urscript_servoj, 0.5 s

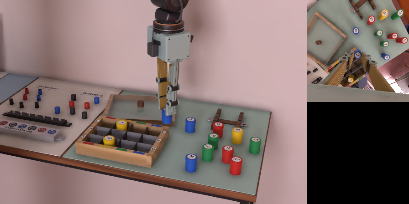R joints -41 41 114 -1 25 6, 568 459 131, 1 0 -100, 58 -82 0, 33. Torso joints 166. Base. Camera 677 -787 740, -11 89 -43, 99 13 2
servoj([-0.7096, 0.7132, 1.9821, -0.0147, 0.4328, 0.1092])
rq_move(206)
set_torso([0.166])
set_base([0.000, 0.000, 0.0000])

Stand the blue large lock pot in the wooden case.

servoj([-0.7370, 0.7088, 2.0542, -0.0038, 0.3820, 0.1263])
rq_move(210)
set_base([0.000, 0.000, -0.0004])
